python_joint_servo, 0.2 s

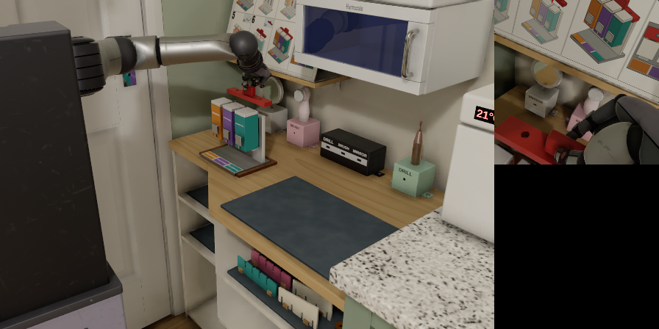R joints 79 28 -88 91 -36 77 153, 295 -671 961, 52 6 -85, 9 -100 -1, 3, tips 13 29 105, 13 50 105, 5 38 53, -8 36 47. Torso joints 768. Base. Camera -837 43 1365, 77 -48 -43, -53 -85 -1
arm.servo_j([1.387, 0.487, -1.531, 1.591, -0.632, 1.349, 2.665])
arm.gripper.move(0.003)
arm.move_thumb(0.013, 0.029, 0.105)
arm.move_index(0.013, 0.050, 0.105)
arm.move_middle(0.005, 0.038, 0.053)
arm.move_ring(-0.008, 0.036, 0.047)
torso.move(0.768)
base.move(0.000, 0.000, 0.000)

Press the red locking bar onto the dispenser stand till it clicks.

arm.servo_j([1.374, 0.464, -1.517, 1.535, -0.628, 1.279, 2.707])
arm.gripper.move(0.000)
arm.move_thumb(0.014, 0.040, 0.101)
arm.move_index(0.014, 0.040, 0.102)
arm.move_middle(0.005, 0.037, 0.053)
arm.move_ring(-0.008, 0.035, 0.048)
